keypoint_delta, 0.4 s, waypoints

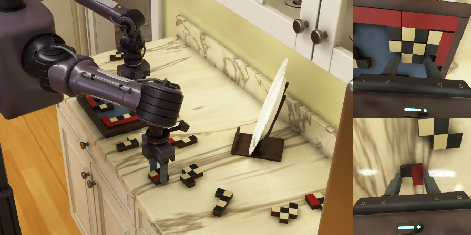R -52 1074 1309, -1 100 0, 56 1 -83, 47. L -152 1063 1754, -1 100 0, 88 1 48, 53. Base. Camera 1096, 0 55 83, 100 0 0

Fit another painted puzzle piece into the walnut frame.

R501492500506501490493501509 L500493500495500498503500502 B500500500
